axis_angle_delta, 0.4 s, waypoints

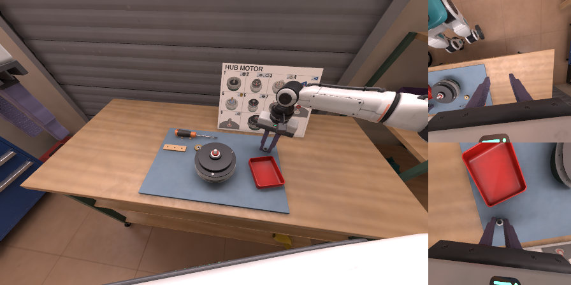R 498 -288 26, 0 0 -100, 57 82 0, 24. L 420 320 291, 0 0 -100, 27 96 0, 56. Base. Head -8 49. Camera 147 -11 510, 65 -9 -75, -14 -99 0

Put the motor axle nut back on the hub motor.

right position: 0.0 0.1 1.8; rotation: 0.01 0.03 1.00 2.9; gripper: 0.0
left position: 0.0 0.0 0.0
base: 0.0 0.0 0.0
